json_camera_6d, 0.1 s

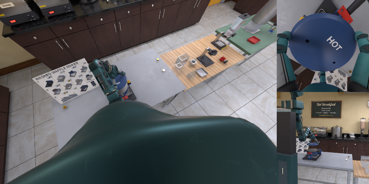R -187 -95 764, 2 43 90, -74 61 -28, 148, tips 0 -94 147, 81 47 146, -81 47 146. Base. Camera 877, 0 -43 -90
{"arm": {"position": [-0.187, -0.095, 0.764], "rotation": [0.674, 0.663, -0.326, -0.739, 0.615, -0.276], "gripper": 0.148, "thumb": [0.000, -0.094, 0.147], "index": [0.081, 0.047, 0.146], "middle": [-0.081, 0.047, 0.146]}, "base": [0.000, 0.000, 0.000]}

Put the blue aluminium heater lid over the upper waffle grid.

{"arm": {"position": [-0.187, -0.103, 0.747], "rotation": [0.674, 0.665, -0.322, -0.739, 0.615, -0.275], "gripper": 0.148, "thumb": [0.000, -0.051, 0.155], "index": [0.044, 0.014, 0.154], "middle": [-0.046, 0.017, 0.155]}, "base": [0.000, 0.000, 0.000]}
